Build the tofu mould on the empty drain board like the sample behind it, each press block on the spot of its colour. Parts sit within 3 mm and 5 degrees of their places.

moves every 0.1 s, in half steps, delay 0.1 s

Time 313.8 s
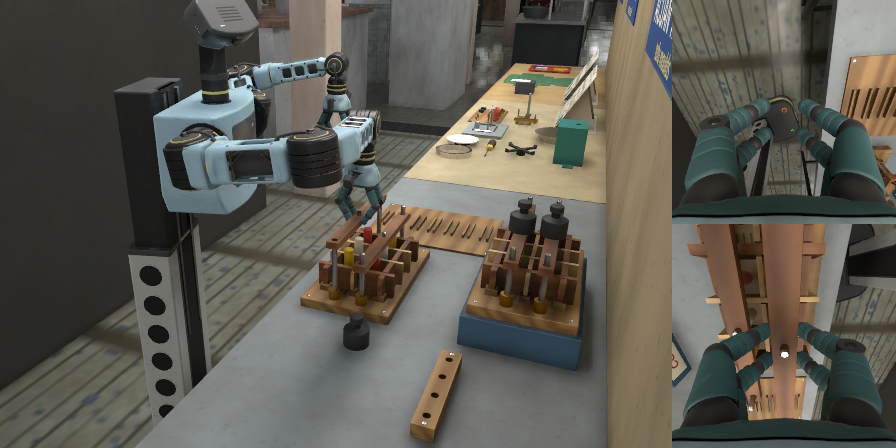C523 R513633572498600501408498539021t519482630i519519631m481519630r481482630e488576499 L499619704500600500589500454028t518522631i519478631m481478631r481521631e424579711

R497514499
R499514498
R498514497
R498514497
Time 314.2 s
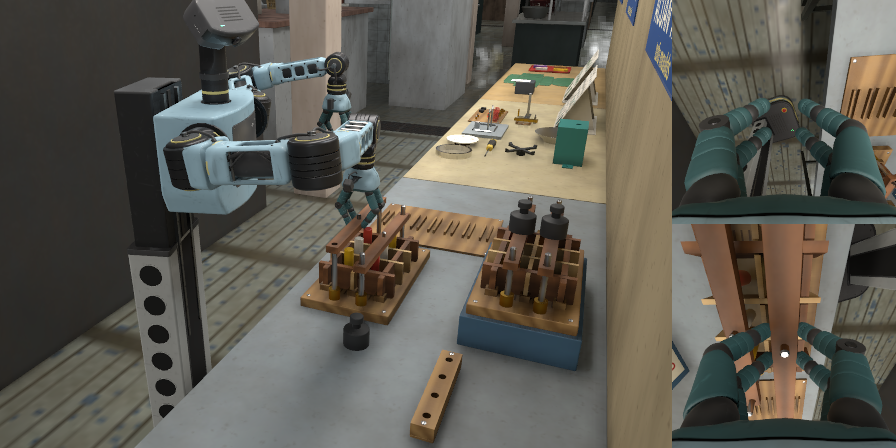C523 R513635572498600502408498539021t519482630i519519631m481519630r481482630e489577499 L499619704500600500589500454028t518522631i519478631m481478631r481521631e424579711

R496514498
R497514499
R497514499
R497514499
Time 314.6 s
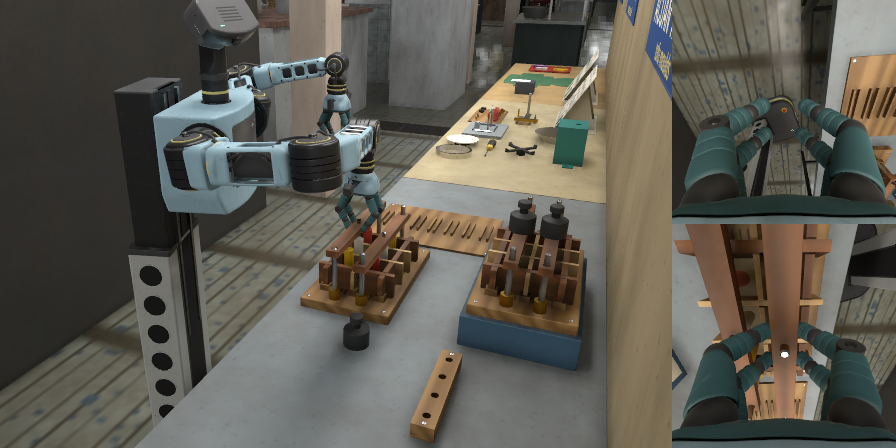C523 R513638572498600501408498539021t519482630i519519631m481519630r481482630e489578499 L499619704500600500589500454028t518522631i519478631m481478631r481521631e424579711

R499514498
R498514497
R498514497
R498514497
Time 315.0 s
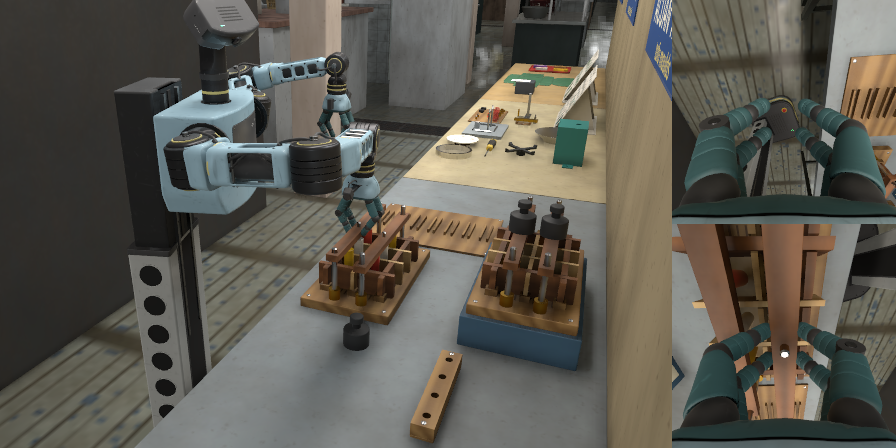C523 R513640572498600502408498539021t519482630i519519631m481519630r481482630e489579499 L499619704500600500589500454028t518522631i519478631m481478631r481521631e424579711

R497514499
R497514499
R497510499
hold
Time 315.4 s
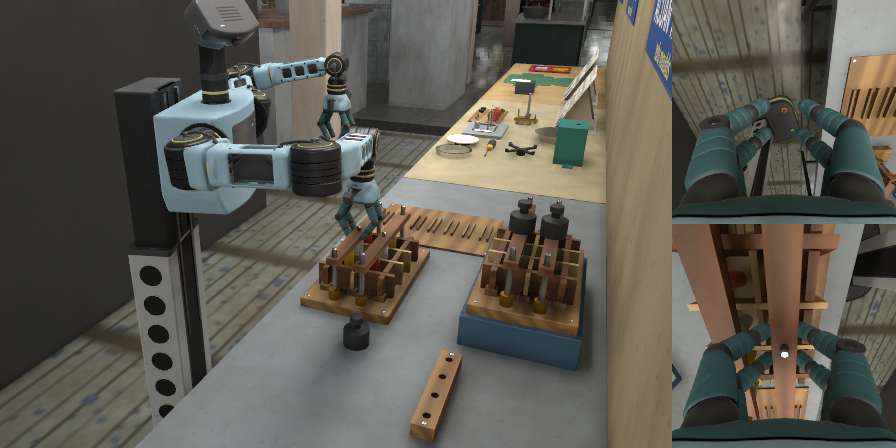C523 R513643572498600501408498539021t519482630i519519631m481519630r481482630e489581499 L499619704500600500589500454028t518522631i519478631m481478631r481521631e424579711

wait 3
R498500497t500511496i500481492m500481492r500517493
Rt500501500i500501500m500499500r500499500
Rt500498500i500502500m500502500r500498500
Rt500496500i500504500m500504500r500496500
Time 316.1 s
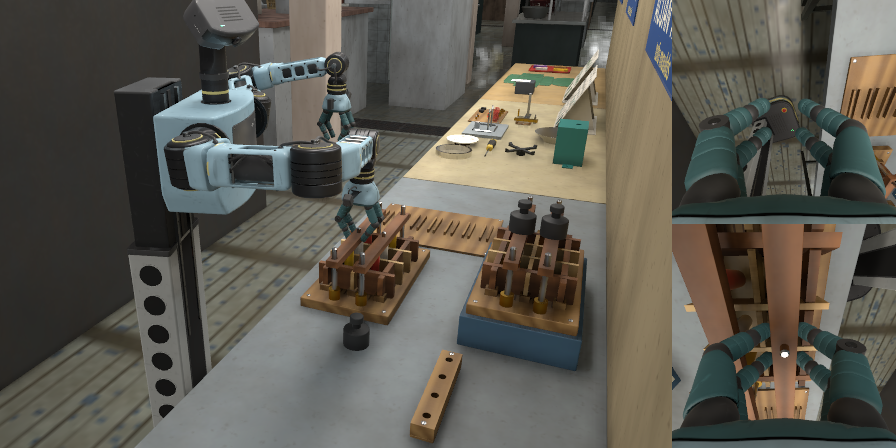C523 R513644572498600502408498539023t519481630i519520631m481520630r481481630e489581499 L499619704500600500589500454028t518522631i519478631m481478631r481521631e424579711

Rt500489500i500511500m500510500r500489500
R497500499t500483500i500517499m500517500r500483500
Rt500487501i500513500m500513501r500486501
Rm500508500r500492501
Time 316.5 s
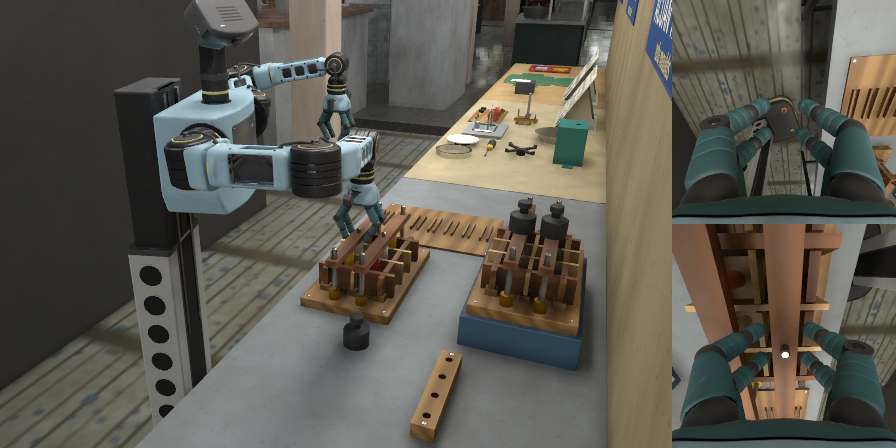C523 R513644572498600501408498539044t519470630i519530631m481529631r481471630e489581499 L499619704500600500589500454028t518522631i519478631m481478631r481521631e424579711

Ri500502500
Rr500499500
R499492498
R499480498
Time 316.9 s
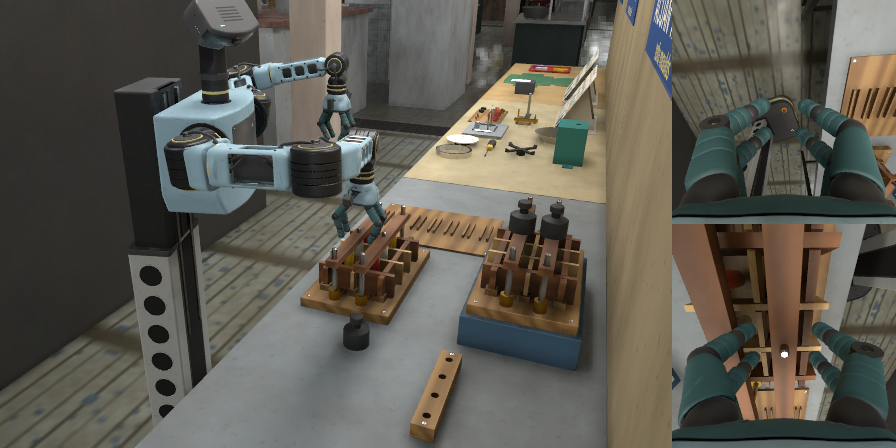C523 R513644572498600501408498539058t519463631i519537631m481537631r481463631e489581499 L499619704500600500589500454028t518522631i519478631m481478631r481521631e424579711

R498460494500498500500
R497440485500492500500
R497434471500484500500
R495440453500472500500
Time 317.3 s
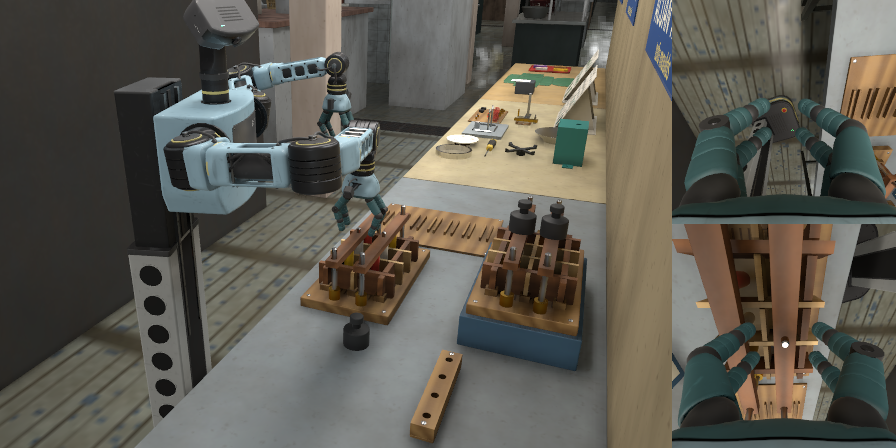C523 R513637571498600501407498536058t519463631i519537631m481537631r481463631e489579498 L499619704500600500589500454028t518522631i519478631m481478631r481521631e424579711

R494456437500462500500
R494470427502454499500
R494484420502450499500
R495492417500448500500
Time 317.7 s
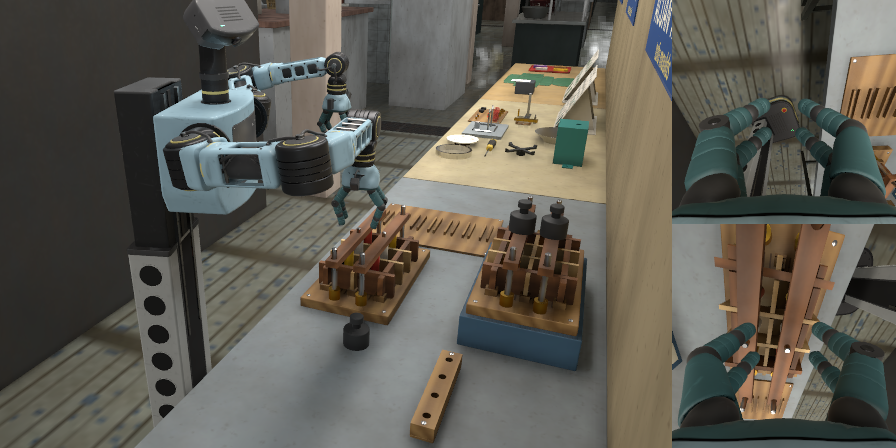C523 R512631563498600502402498520058t519463631i519537631m481537631r481463631e484576491 L499619704500600500589500454028t518522631i519478631m481478631r481521631e424579711

R494496415499448498500
R492498416499448498500
R493500418499448498500
R493500418500448500500
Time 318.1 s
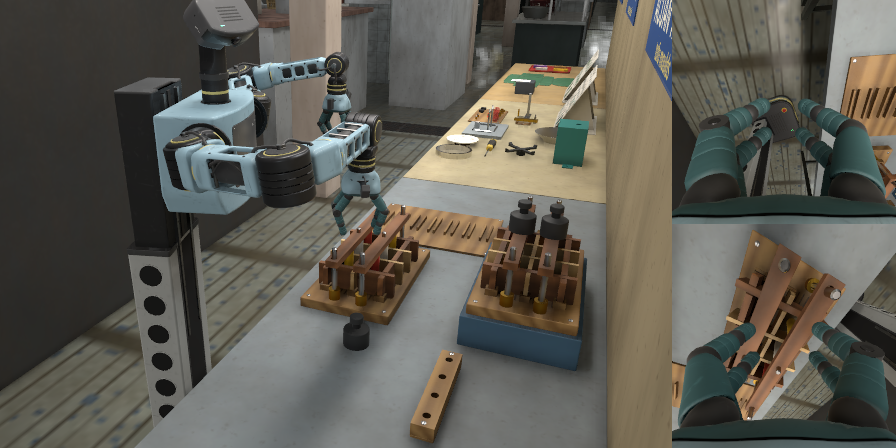C523 R512630549499600501401499488058t519463631i519537631m481537631r481463631e477578481 L499619704500600500589500454028t518522631i519478631m481478631r481521631e424579711

R495500417500446500500
R494500415499446498500
R494500415499446498500
R492500416499448498500
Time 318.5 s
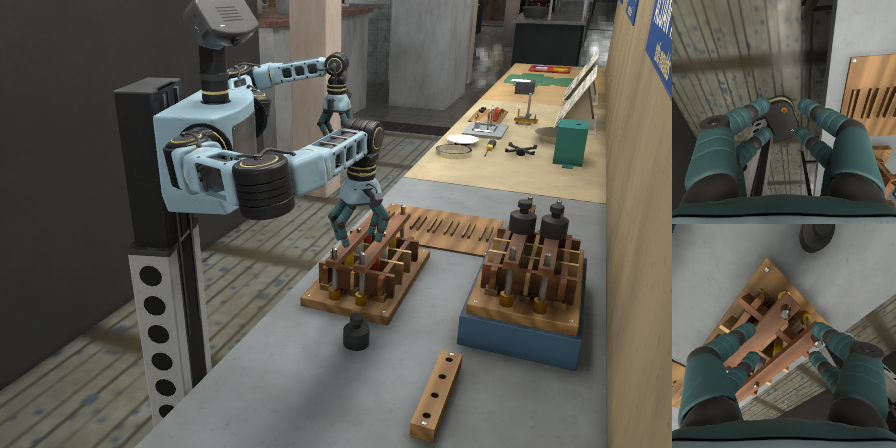C523 R511630536499600501408499460058t519463631i519537631m481537631r481463631e469580473 L499619704500600500589500454028t518522631i519478631m481478631r481521631e424579711

R495500417499448498500
R495500417499448498500
R495504417499448498500
R493508418500446500500
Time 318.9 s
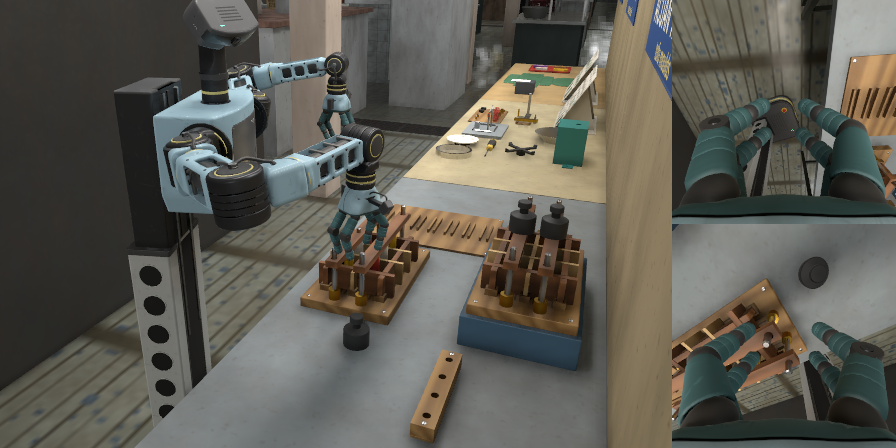C523 R510630523499600501423500436058t519463631i519537631m481537631r481463631e460581467 L499619703500600500589500454028t518522631i519478631m481478631r481521631e424579711

R493518418500448500500
R493530418499448498500
R493546425499452498500
R494566434499458498500
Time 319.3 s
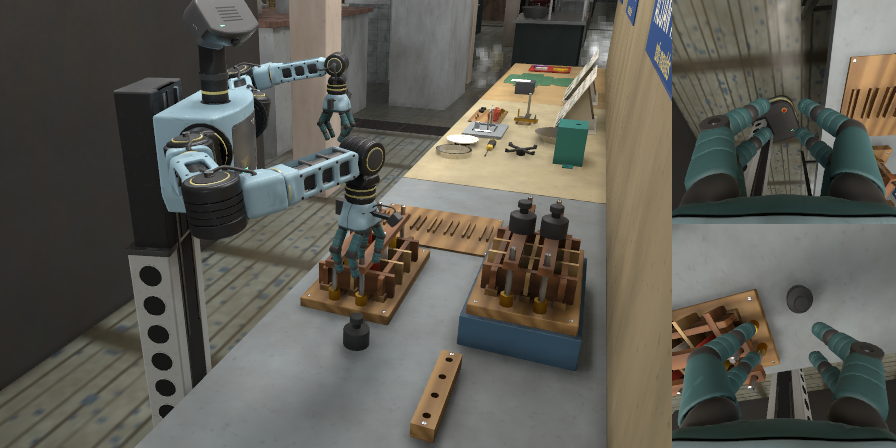C523 R510633510499600501445500417058t519463631i519537631m481537631r481463631e451584463 L499619703500600500589500454028t518522631i519478631m481478631r481521631e425579711

R495578450497468499500e472512490 Le500500500
R496584469497480499500
R496574483
R497558492
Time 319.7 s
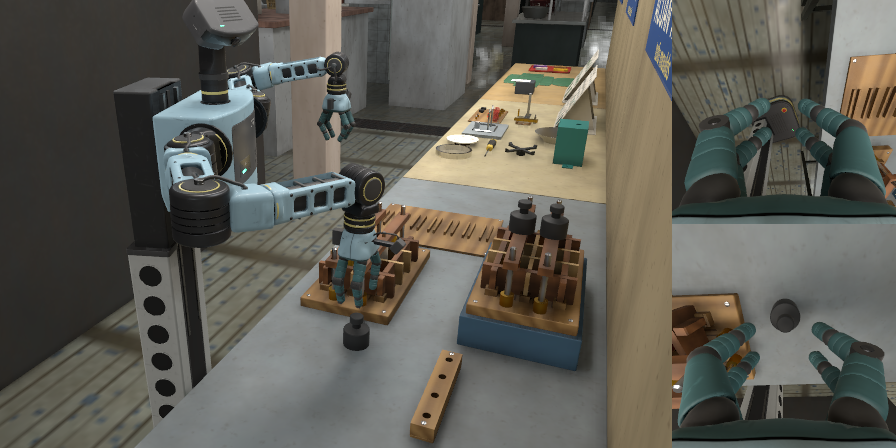C523 R509644502499600500459500409058t519463631i519537631m481537631r481463631e445586461 L499619703500600500589500454028t518522631i519478631m481478631r481521631e425579711

R498536497
hold
R497508499
hold
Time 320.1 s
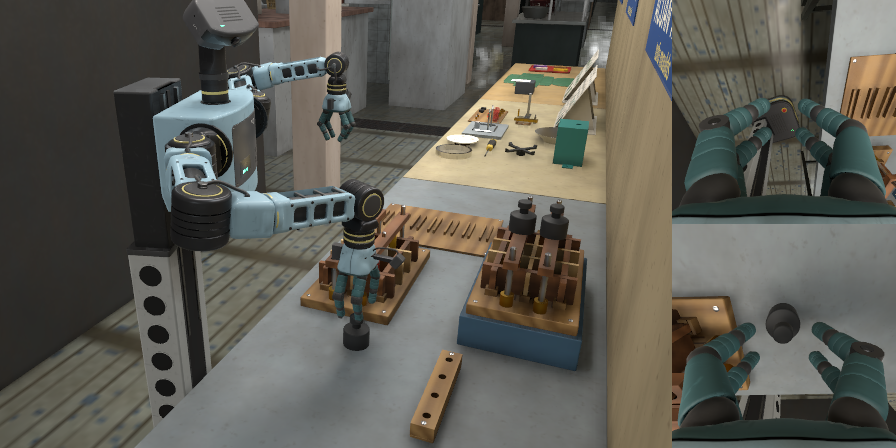C523 R509651502499600499461499408058t519463631i519537631m481537631r481463631e445587461 L499619703500600500589500454028t518522631i519478631m481478631r481521631e425579711

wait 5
R498498501
hold
hold
R501512502502498499500
R503526501
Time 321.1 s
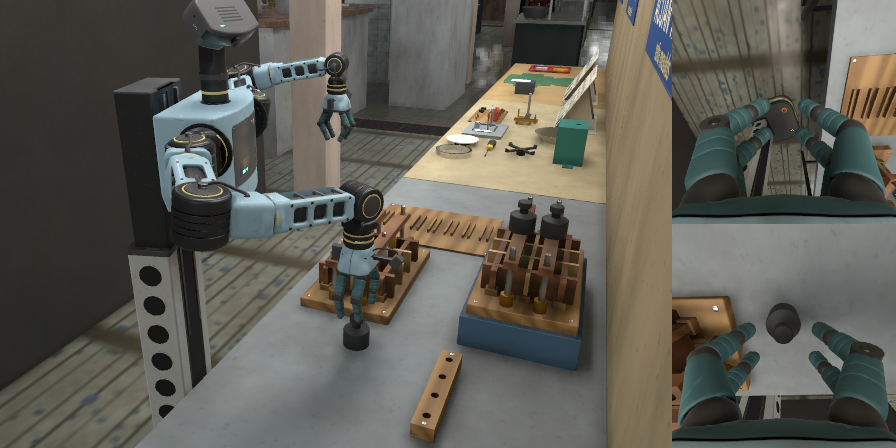C523 R509652502500600499460499408058t519463631i519537631m481537631r481463631e445588461 L499619703500600500589500454028t518522631i519478631m481478631r481521631e425579711

R501544502502498499500
R500558500
R497566499
R497566499
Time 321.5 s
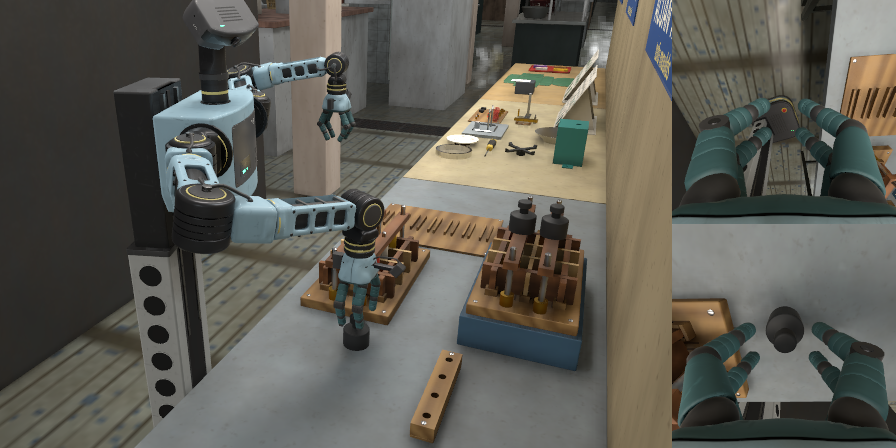C523 R510657502500600500461500408058t519463631i519537631m481537631r481463631e446589462 L499619703500600500589500454028t518522631i519478631m481478631r481521631e425579711

R497554499
R497540499
R497524499
hold
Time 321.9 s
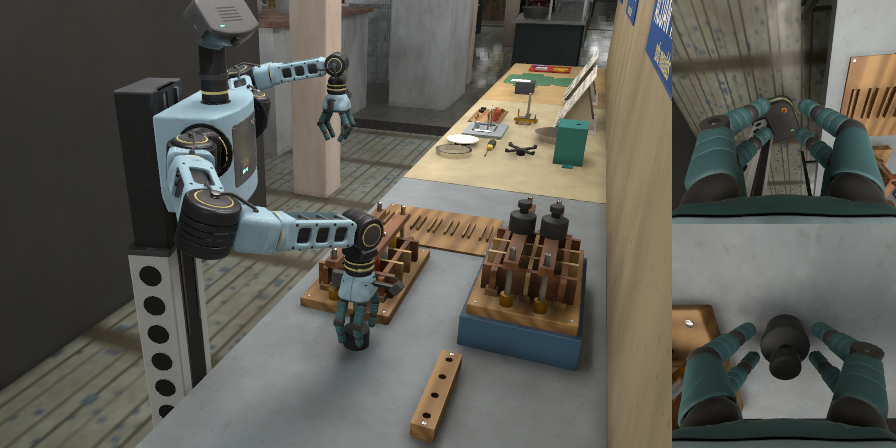C523 R510667502500600500461500408058t519463631i519537631m481537631r481463631e448591462 L499619703500600500589500454028t518522631i519478631m481478631r481521631e425579711

hold
hold
hold
Rt500506500i500494500m500494500r500506500
Rt500512500i500488500m500488500r500512500
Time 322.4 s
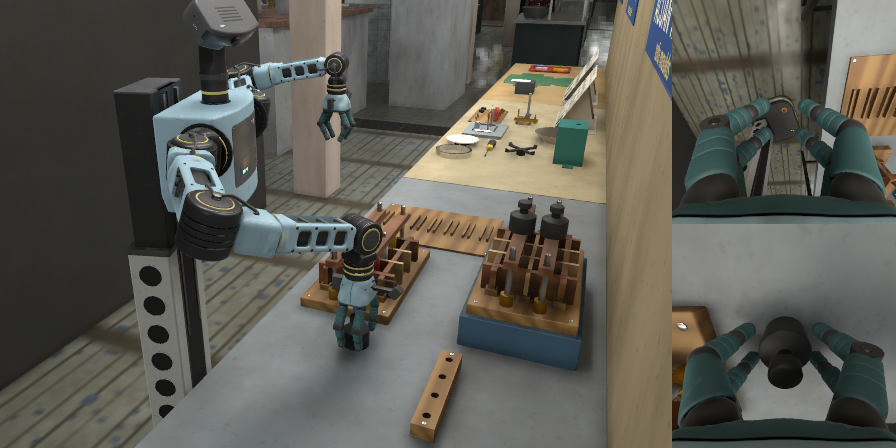C523 R510668502500600500461500408058t519463631i519537631m481537631r481463631e448592462 L499619703500600500589500454028t518522631i519478631m481478631r481521631e425579711

Rt500512500i500488500m500488500r500512500
Rt500502500i500496500m500496500r500504500
Rt500508497i500486496m500485496r500514496
Rt500517494i500472490m500471490r500528490
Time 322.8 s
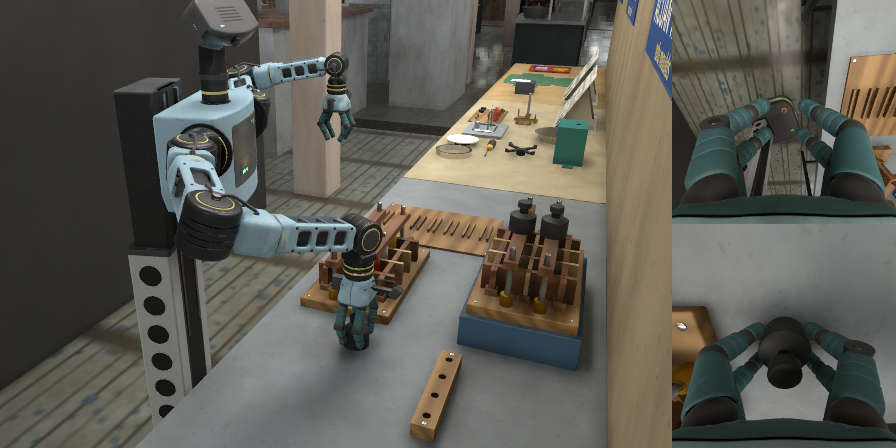C523 R510668502500600500461500408039t519473631i519528631m481529631r481472631e448592462 L499619703500600500589500454028t518522631i519478631m481478631r481521631e425579711

R500496500t500524491i500463483m500463483r500537483
R500484500
R500466500i500466484m500465484
R499432503
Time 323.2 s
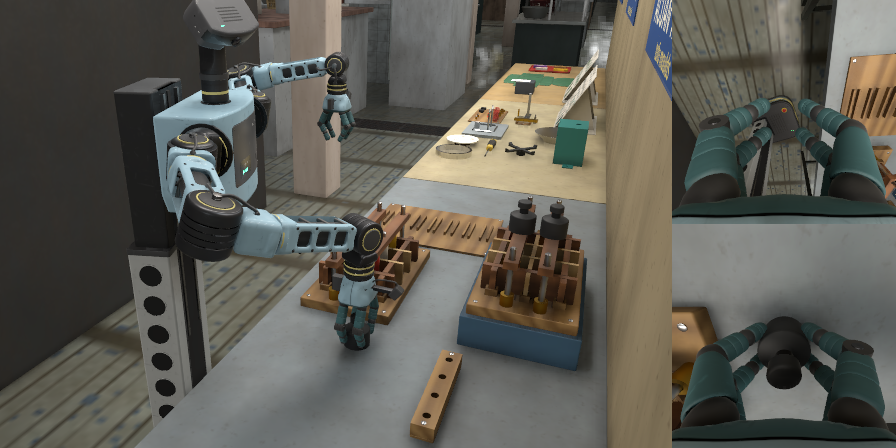C523 R510668502500600500461500408033t519476630i519525630m481526630r481474631e448592462 L499619703500600500589500454028t518522631i519478631m481478631r481521631e425579711

R499400506t499521492
R500370514m500466485r500535484
R504354524e508464502 Le503502501
R510350539e524458508
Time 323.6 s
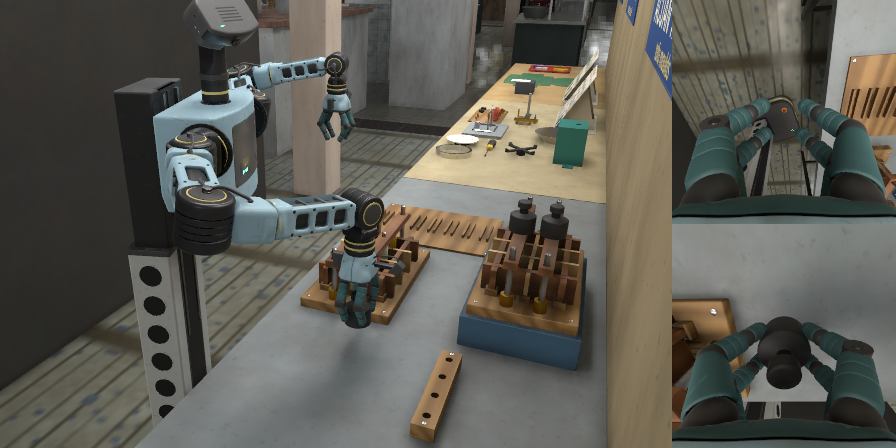C523 R510653503500600500461500408033t519476630i519525630m481526630r481474631e446589462 L499618703500600501589500454028t518522631i519478631m481478631r481521631e424579711

R514356556
R521370578
R524386597
R530410617
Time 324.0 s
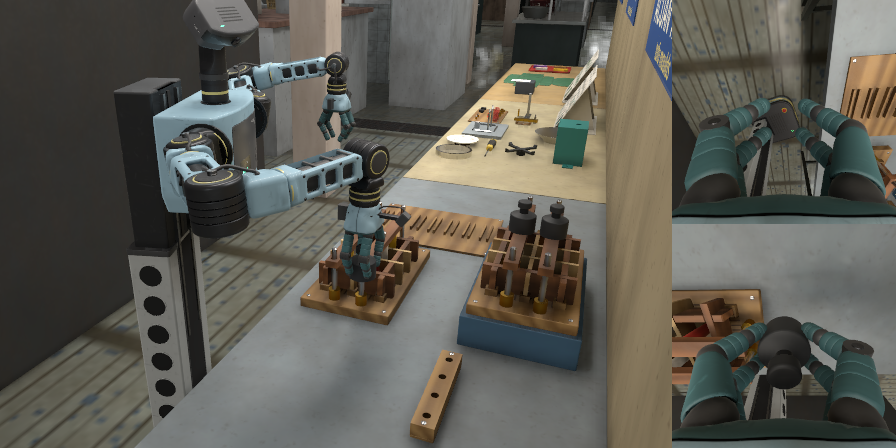C523 R513631512500600500461500408033t519476630i519525630m481526630r481474631e451583463 L499619703500600501589500454028t518522631i519478631m481478631r481521631e425579711

R533434632
R534460641e606470578
R535480645e604476589
R536492647e598480598
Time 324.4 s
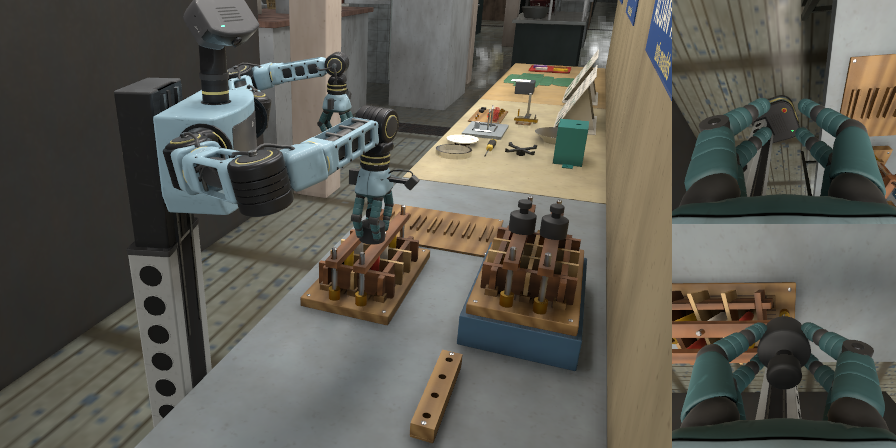C523 R519622532500600500461500408033t519476630i519525630m481526630r481474631e467578473 L499619703500600501589500454028t518522631i519478631m481478631r481521631e424579711

R536502647e590486606
R533512639e579492606
R532524626
R524536597
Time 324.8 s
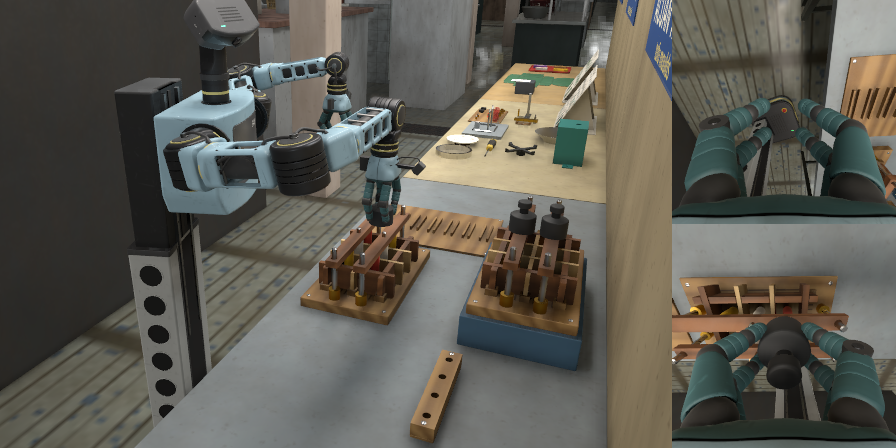C523 R525623555499600500461499408033t519476630i519525630m481526630r481474631e482575489 L499619704500600501589500454028t518522631i519478631m481478631r481521631e424579711

R516546566
R507544536
R500536514
R499520503
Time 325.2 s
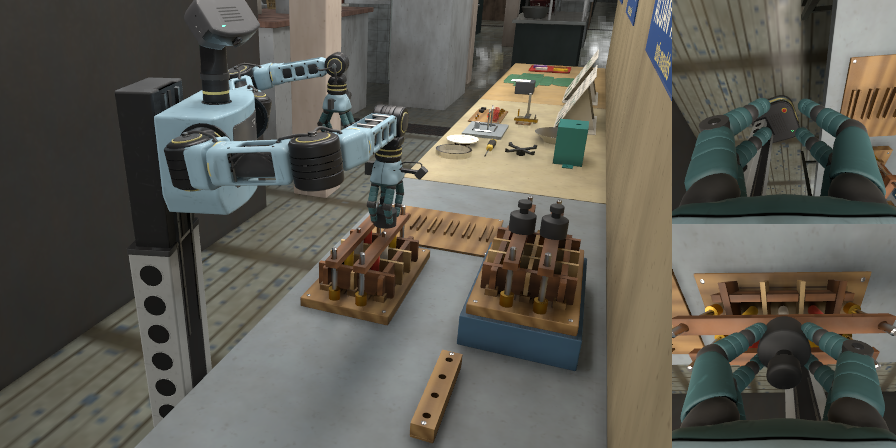C523 R528630566500600500461500408033t519476630i519525630m481526630r481474631e489577500 L499619704500600500589500454028t518522631i519478631m481478631r481521631e424579711

R497508499
hold
hold
Rt499520493i501467485r501534484
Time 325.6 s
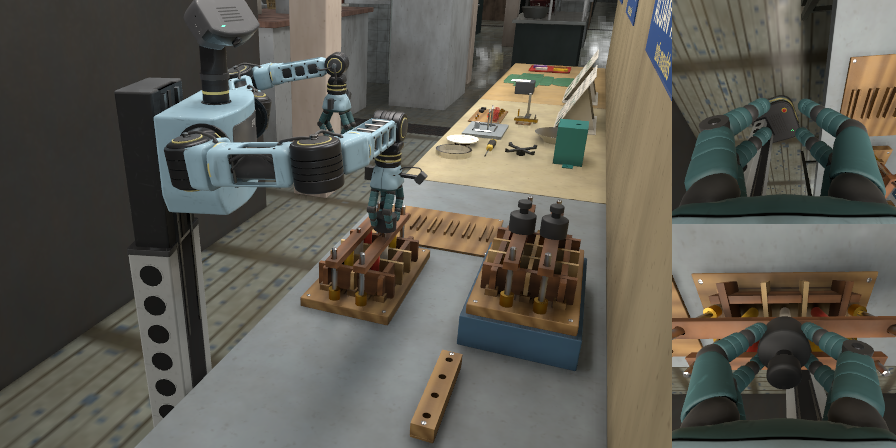C523 R528632567500600500461500408033t519476630i519525630m481526630r481474631e489579500 L499619704500600500589500454028t518522631i519478631m481478631r481521631e424579711

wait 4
R498494497
hold
hold
R495496496
R495498496
R495500496
R495504496
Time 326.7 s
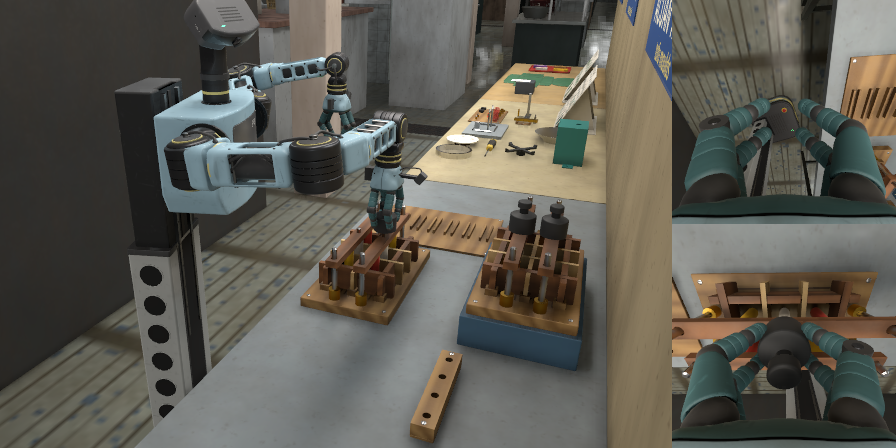C523 R528633566500600500461500408033t519475630i519525630m481526630r481474631e489579499 L499619704500600500589500454028t518522631i519478631m481478631r481521631e424579711

R496508498
R498510497
R499510498
R499508498
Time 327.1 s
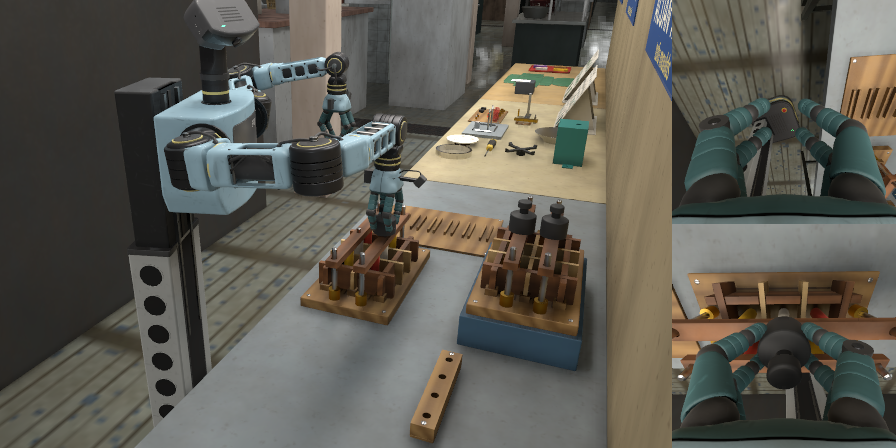C523 R528634566500600500461500408033t519475630i519525630m481526630r481474631e489580499 L499619704500600500589500454028t518522631i519478631m481478631r481521631e424579711

R497508499
R497508499
R497508499
hold
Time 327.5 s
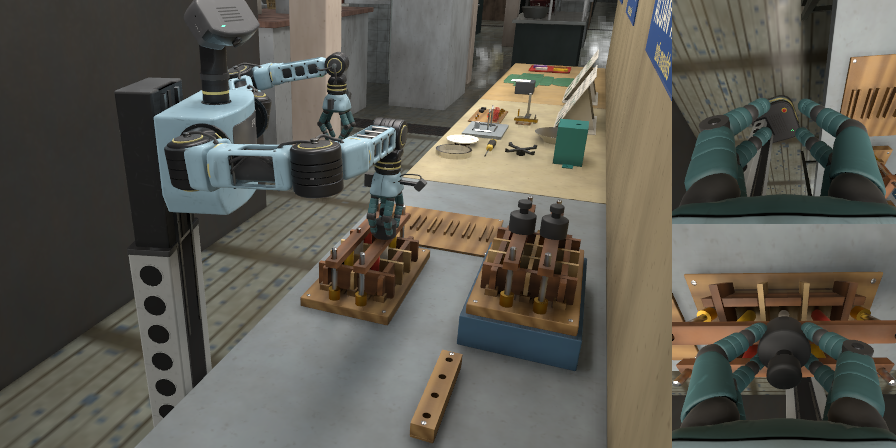C523 R528636566500600500461500408033t519475630i519525630m481526630r481474631e489580499 L499619704500600500589500454028t518522631i519478631m481478631r481521631e424579711

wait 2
R496500498t500510497i500482494m500482494r500519494
Rt500499500i500500501m500500501r500500501
Rt500498500i500502500m500502500r500498500
Rt500496500i500504500m500504500r500496500
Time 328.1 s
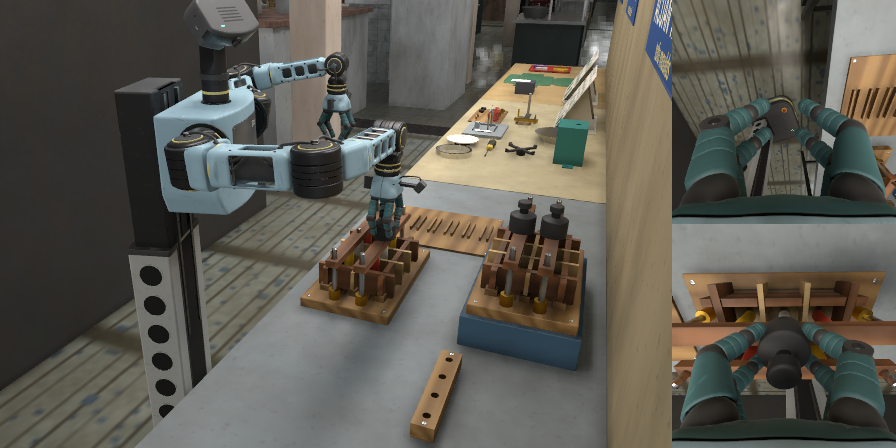C523 R528637566500600500461500408035t519474630i519526631m481527631r481473631e489581499 L499619704500600500589500454028t518522631i519478631m481478631r481521631e424579711

Rt500491501i500510500m500509500r500491500
R499500498t499489501i500511500m500511500r500490500
Rt499493501i500508500m500507500r500493500
Ri500503500m500503500r500497500
